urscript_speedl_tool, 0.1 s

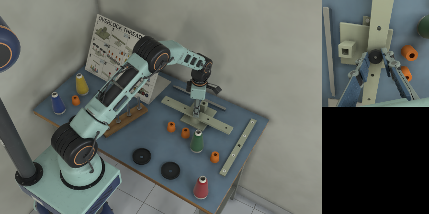R 150 1247 1064, 0 100 0, -18 0 -98, 30. Base. Camera 2083, -1 75 66, 100 1 0

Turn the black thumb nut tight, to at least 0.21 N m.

speedl(in_tool([0.002, 0.004, 0.001, 0.00, 0.01, 1.27]), a=5)
rq_move(218)
set_base([0.000, 0.000, 0.00])
